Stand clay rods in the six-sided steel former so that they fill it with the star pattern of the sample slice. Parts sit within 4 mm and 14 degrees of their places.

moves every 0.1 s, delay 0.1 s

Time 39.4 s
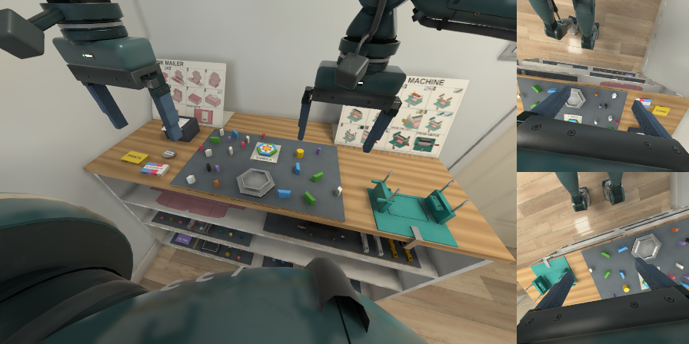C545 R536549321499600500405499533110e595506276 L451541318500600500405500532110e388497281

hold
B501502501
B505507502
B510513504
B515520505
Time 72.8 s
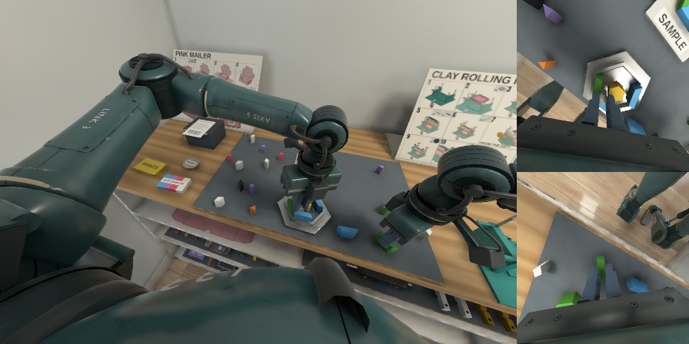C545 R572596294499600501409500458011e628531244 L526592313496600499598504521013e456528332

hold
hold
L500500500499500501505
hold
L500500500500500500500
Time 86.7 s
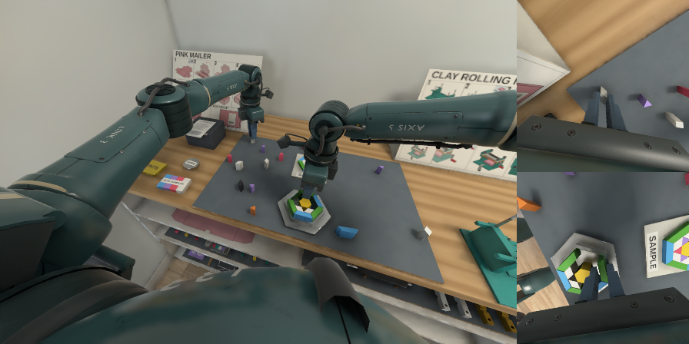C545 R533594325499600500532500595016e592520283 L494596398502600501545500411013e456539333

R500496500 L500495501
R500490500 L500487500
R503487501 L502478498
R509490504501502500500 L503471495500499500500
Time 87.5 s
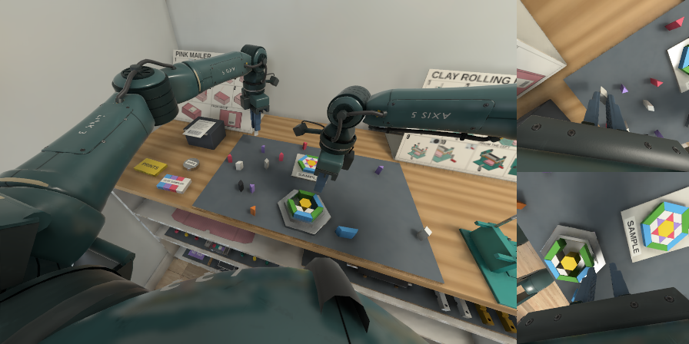C545 R546589331499600501546500589025e599519279 L500583388502600502548501412013e447531333

R548500521500516500500 L523499454500495500500
R548500520500515500500 L523500453499495500500
R549501521500516499500 L524501452499496500500e498492499
R549501521500516499500e505503497 L524500452499496500500e500493498
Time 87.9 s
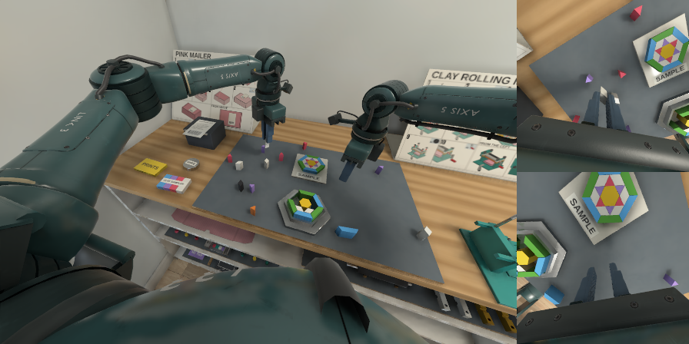C545 R567589340499600500566500575025e604522276 L510582367501600503554501416013e442529332

R548500521500515500500 L524500453500496500500
R548500521500516500500 L523500453500496500500
R547502520500516499500 L524500452499496500500
R543504519501514499500 L524500454499496500500
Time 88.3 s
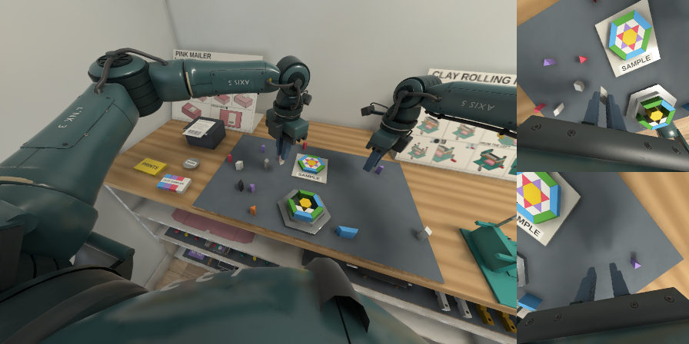C545 R589589349499600500582501557025e605525276 L520582346501600503559502419013e446527332

R534504516501511500500 L523500453500495500500
R522504510500507500500 L523500453500495500500
R511503505500503499500 L522501455499496500500
L521503458499497500500
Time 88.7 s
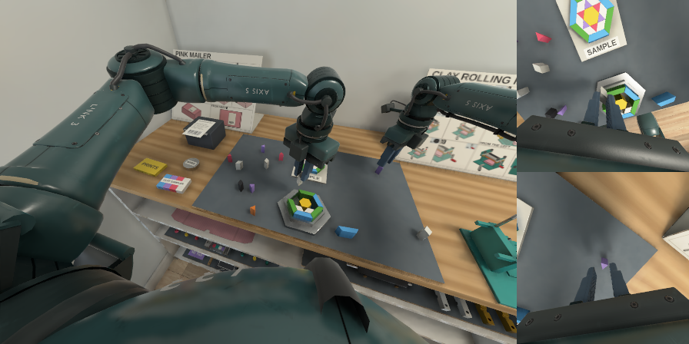C545 R600591354499600500588501547025e602529279 L530583326500600503564502423013e456525331

L516503467500497500500
L510503478
L505502489500499500500
L502501496
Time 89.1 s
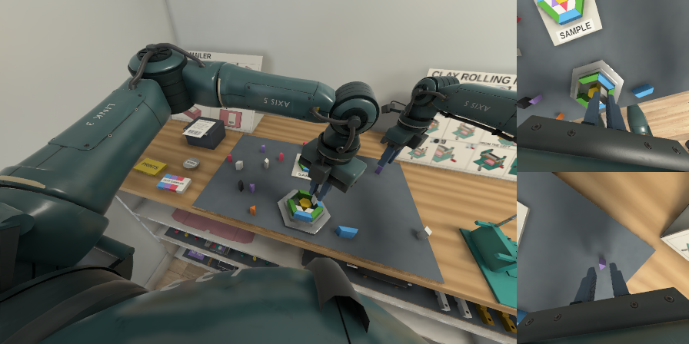C545 R600591354499600501588500547025e602529279 L536584315500600504567503425013e462525330

hold
hold
R500504500500502500500 L500504501499500500500
R500508500 L500507500
R500510500500501500500 L500508500
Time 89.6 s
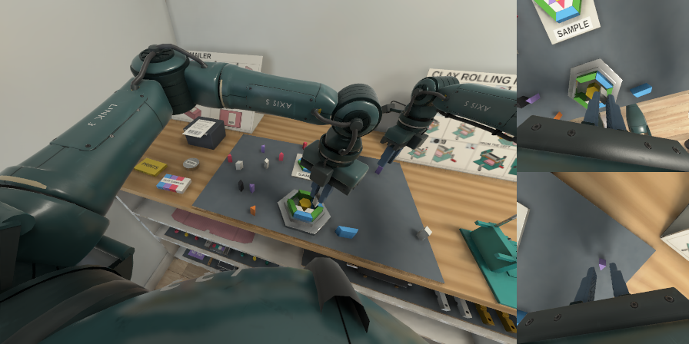C545 R600592354499600501589500545025e602529279 L536585315500600503567502426013e463526330

R500509500 L500509500
R500506500 L500512500
R500503500500500500486 L500513500500500499500e499505501
L500510500499500498500e497503501
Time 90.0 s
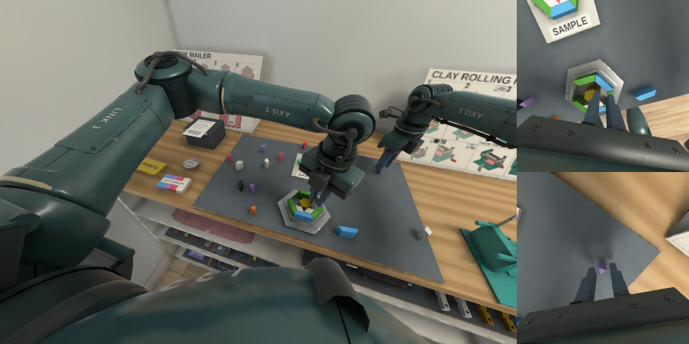C545 R600595354499600501589500545025e602531280 L536590315500600503567502425013e463528331

L500506500499500498500
hold
L500501500500500499500
hold
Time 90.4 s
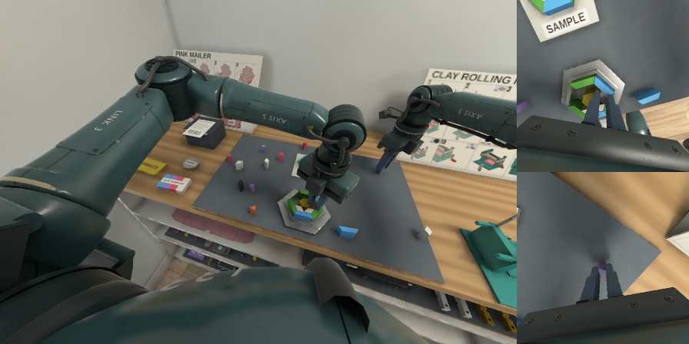C545 R600595354499600501589500545012e602531280 L536592315502600502567500425013e461529331

hold
hold
hold
L500500500500500500505
hold
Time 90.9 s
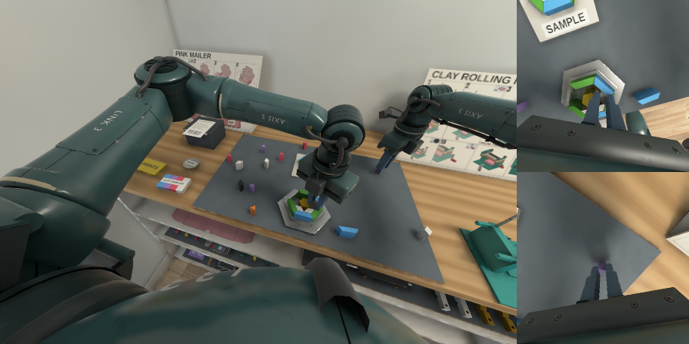C545 R600595354499600501589500545012e602531280 L536592315503600502567500425014e461529331

hold
hold
R500496500 L500498501
R500487501 L499494501
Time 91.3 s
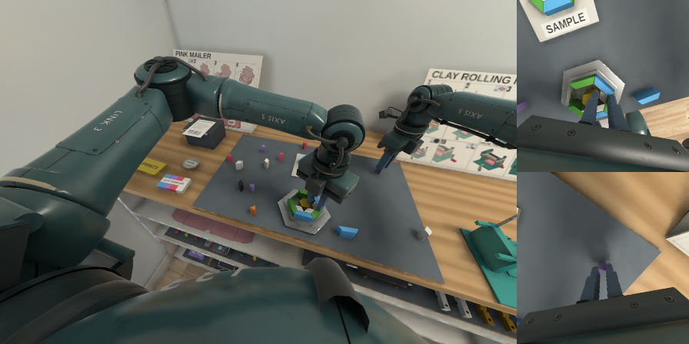C545 R600595354499600501589500545012e602530279 L536592315503600502567500425018e461529331

R498478500 L496492507500499500500
R495471497500499500500 L490493515500497501500
R488474492500496500500 L484496526500494501508
R478483486500492500500 L478499536500493501500
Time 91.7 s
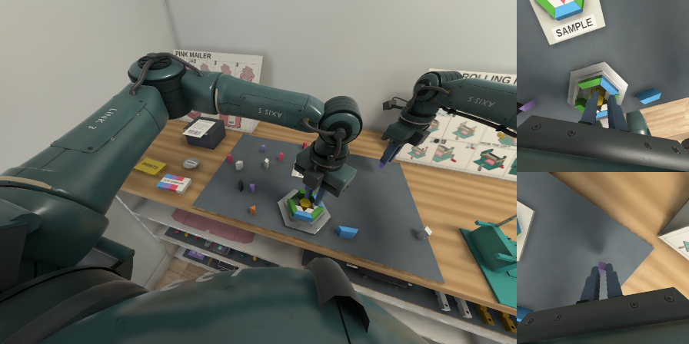C545 R598585353499600501589500546012e603524278 L533589320502600502569500428018e456527332

R468492481500489500500 L473500543499492501500
R461497477500487500500e508486489 L472501544499491501500
R458499475499486500500 L471501546500491501500
R457500474499486501500 L471501546500491501500
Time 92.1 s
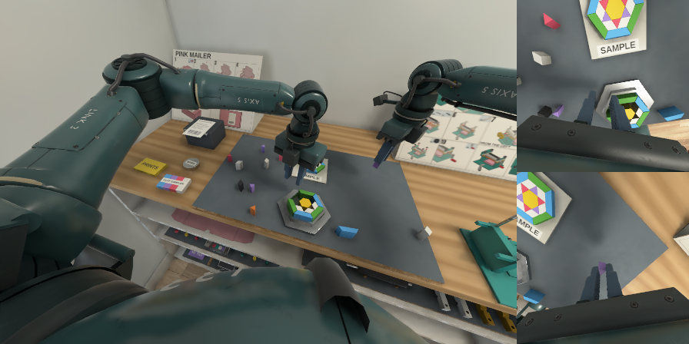C545 R583582344500600501579499561012e607519273 L521589339501600501578500437026e445529332

R457501474500486501500 L473502544499491501500
R458500474500486500500 L476504540500492501500
R457500474499486500500 L480505532500494501500
R456500475499486501500 L486505521500496500500
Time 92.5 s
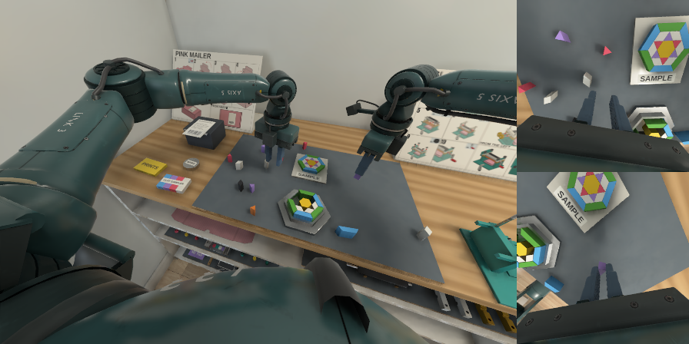C545 R564582333500600501564499577012e607516272 L509590357499600500585501448026e439531332

R458500475500486501500 L493504511
R458500475500486500500e488490506
R460501476500487500500
R462503477500487500500
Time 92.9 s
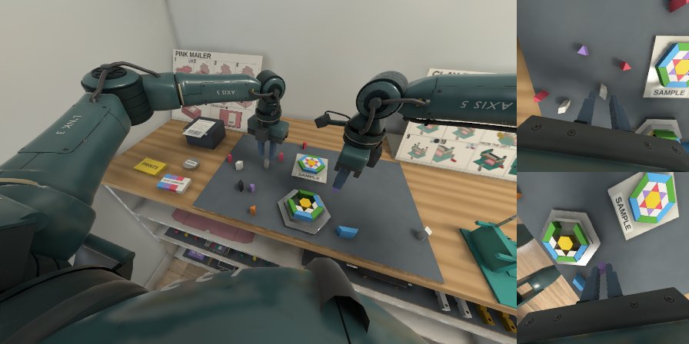C545 R545582322500600501546499589012e601512275 L507592361500600500586500450026e438532332

R470503482500490500500
R480502488499493501500
R489502494
R496501498500499500500
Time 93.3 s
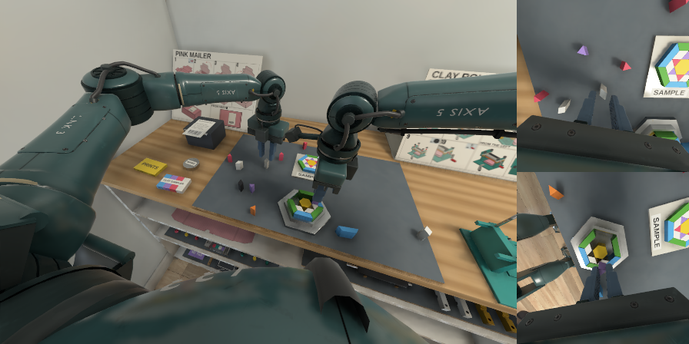C545 R534583315500600501533500594012e597512277 L507592361500600500586500450026e438532332

hold
hold
hold
R500504500500499501500 L500504500
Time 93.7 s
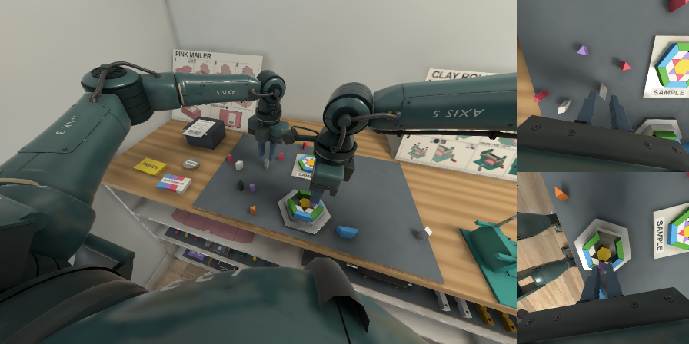C545 R533583314500600501533499594012e597512278 L507591361500600500586500450026e438532332

R499508500 L500508500
R499509500 L500509500
R500508500 L500508500
R500511500 L500506500
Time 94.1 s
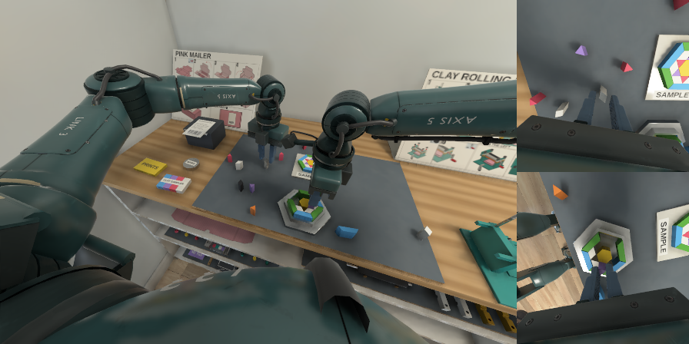C545 R533587314499600501532500595012e597514278 L507595361500600500586500450026e438533332

R500514500 L500504500500499500485
R500511500
R500507500
hold
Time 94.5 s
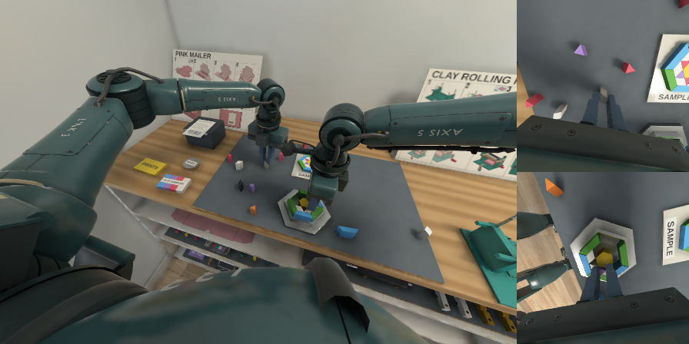C545 R533592314499600501532500595012e597516279 L507596361499600500587500450013e438534332

hold
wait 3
R500500500500500500505
hold
hold
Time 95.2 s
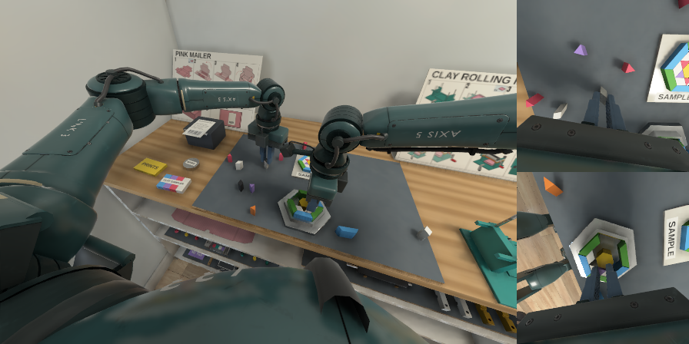C545 R533592314499600501532500595017e597516279 L507596361500600500587500450013e438534332

hold
R501498500 L500495500
R502494499 L500487500
R507493496 L501478498
